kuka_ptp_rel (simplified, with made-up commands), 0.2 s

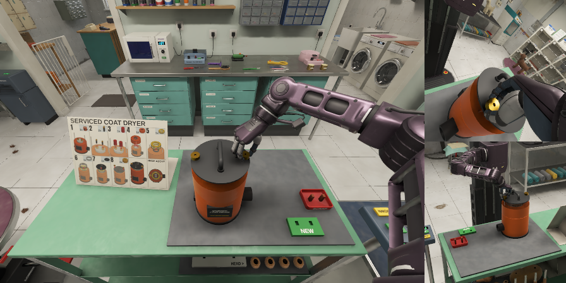R joints 98 46 -98 85 132 -77 -75, 482 -137 282, 0 1 -100, -33 94 1, 19, tips 14 23 104, 20 54 105, 5 55 104, -8 34 53, -18 33 48. Torso joints 743. Base. Camera 135 -10 652, 75 -6 -66, -8 -100 0

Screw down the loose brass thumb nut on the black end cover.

PTP_REL {A1 0.30, A2 0.60, A3 -0.17, A4 1.11, A5 -0.60, A6 1.43, A7 1.94}
GRIP(3.9)
SET_thumb({thumb_x -1.0, thumb_y 0.6, thumb_z 0.6})
SET_index({index_x -0.6, index_y -1.2, index_z -0.8})
SET_middle({middle_x 0.1, middle_y -2.4, middle_z -0.2})
SET_ring({ring_x 0.0, ring_y 0.0, ring_z -1.3})
SET_little({little_x 0.9, little_y 0.1, little_z -1.5})
